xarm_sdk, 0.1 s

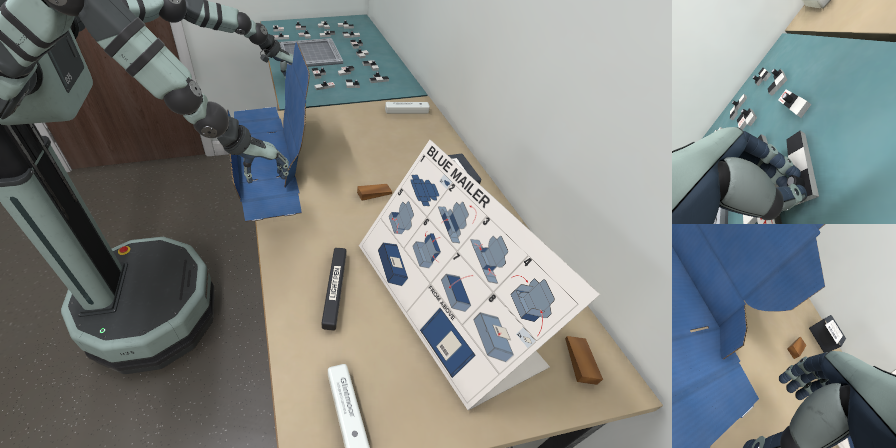R 559 -251 908, -1 -1 -100, 96 27 -1, 62, tips 12 2 104, 18 77 105, 3 77 105, -10 77 103. L 674 460 803, 4 1 -100, -99 -13 -4, 3, tips 12 -30 104, 17 -49 106, 3 -44 104, -11 -40 102. Base. Camera 598 -1027 1511, 12 69 -71, 99 -16 1
right.set_servo_cartesian([559.4, -250.7, 908.1, -179.3, 0.7, 105.7])
right.set_gripper_position(654)
right.move_thumb(12.4, 1.9, 104.5)
right.move_index(17.7, 76.6, 105.1)
right.move_middle(3.2, 76.5, 105.4)
right.move_ring(-10.3, 77.0, 102.5)
left.set_servo_cartesian([674.3, 460.3, 803.0, -177.9, 0.0, -82.8])
left.set_gripper_position(36)
left.move_thumb(12.0, -30.4, 104.4)
left.move_index(17.3, -48.7, 106.2)
left.move_middle(3.5, -44.1, 104.4)
left.move_ring(-10.7, -40.1, 102.0)
base.move(0.0, 0.0, 0.0)

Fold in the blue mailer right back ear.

right.set_gripper_position(656)
right.move_thumb(12.2, 1.7, 104.2)
right.move_index(17.6, 76.6, 105.1)
right.move_middle(3.2, 76.4, 105.4)
right.move_ring(-10.3, 76.8, 102.5)
left.set_servo_cartesian([674.0, 458.8, 803.4, -178.0, 0.0, -82.3])
left.set_gripper_position(0)
left.move_thumb(14.7, -42.2, 100.4)
left.move_index(17.3, -37.7, 102.2)
left.move_middle(3.6, -43.1, 103.8)
base.move(-0.1, 0.0, 0.0)
